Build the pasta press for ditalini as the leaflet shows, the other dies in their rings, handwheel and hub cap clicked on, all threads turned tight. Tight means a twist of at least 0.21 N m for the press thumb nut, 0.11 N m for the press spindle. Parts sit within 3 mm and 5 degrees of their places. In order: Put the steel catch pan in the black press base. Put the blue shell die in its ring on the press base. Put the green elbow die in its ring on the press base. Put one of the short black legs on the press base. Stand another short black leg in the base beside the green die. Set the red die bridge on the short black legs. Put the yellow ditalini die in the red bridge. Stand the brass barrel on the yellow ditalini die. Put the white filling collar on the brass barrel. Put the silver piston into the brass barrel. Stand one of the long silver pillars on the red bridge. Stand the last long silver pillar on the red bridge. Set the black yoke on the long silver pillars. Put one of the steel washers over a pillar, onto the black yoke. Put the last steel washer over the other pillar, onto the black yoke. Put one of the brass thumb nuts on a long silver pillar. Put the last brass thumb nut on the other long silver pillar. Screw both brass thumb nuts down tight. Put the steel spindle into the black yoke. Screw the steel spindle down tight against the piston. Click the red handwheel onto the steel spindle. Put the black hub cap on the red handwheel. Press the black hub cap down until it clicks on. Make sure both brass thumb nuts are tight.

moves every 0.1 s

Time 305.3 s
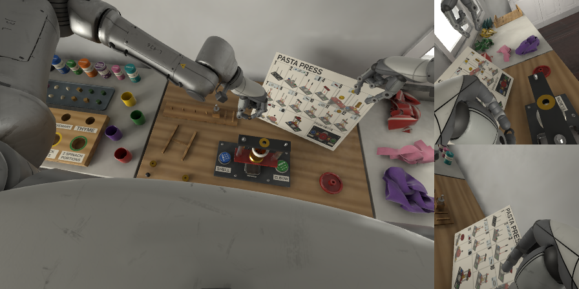C566 R608606338500600501456499590014t515530634i517572636m507547580r489544572e642593239 L529627330501599485401500489001t518462623i519437624m507452568r489453560e420549346 E509566

L543505468t501490496i502509495
L542506469t501489496i502510495e543525503
L541506469t501488495i502511494
L537506472t501487495i502512494
L527504478t501487495
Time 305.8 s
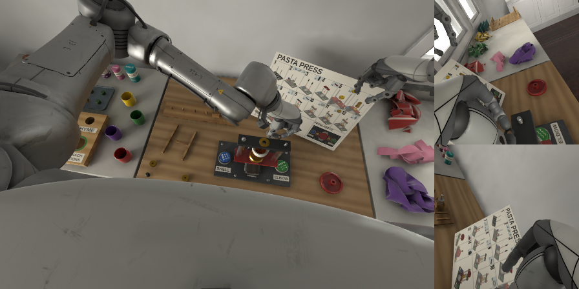C566 R608606338500600501456499590014t515530634i517572636m507547580r489544572e642593240 L551630314501599485401500489001t518462623i519437624m507452568r489453560e443562347 E509566

L516503486t501487495
L507501493t501489495i502511494
Lt501492497i501507496
Lt501494498i501506497
Lr500500501
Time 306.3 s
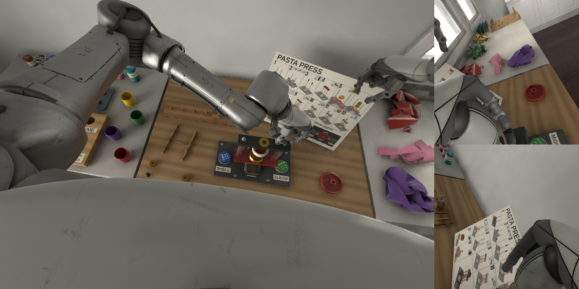C566 R608606338500600501456499590014t515530634i517572636m507547580r489544572e642593240 L556631311502599485401500489001t518462623i519437624m507452568r489453560e448566346 E509566

hold
L499502500
L498505500
L498506500
L498505499
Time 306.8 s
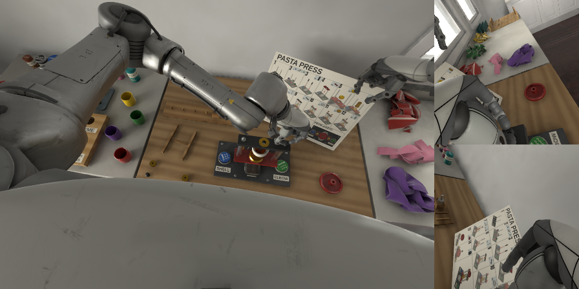C566 R608606338500600501456499590014t515530634i517572636m507547580r489544572e642593240 L556633312502599485401500489001t518462623i519437624m507452568r489453561e447567346 E509566

L499504499
L499502499
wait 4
L498499499
hold
hold
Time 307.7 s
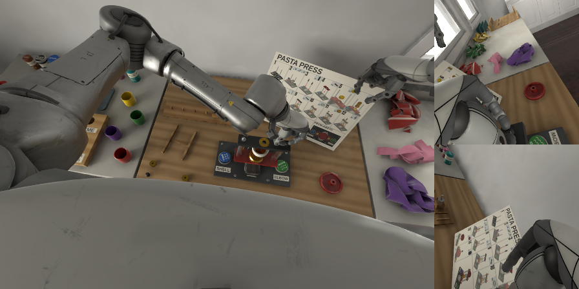C566 R608606338500600501456499590014t515530634i517572636m507547580r489544572e642593240 L556634311502599485401500489001t518462623i519437624m507452568r489453561e447568346 E509566

hold
L498501499
L498503499t501495498i501505498m500500501
Lt500498499i500502499m500500501
Lt500501500i500499500m500500499
Lm500500499
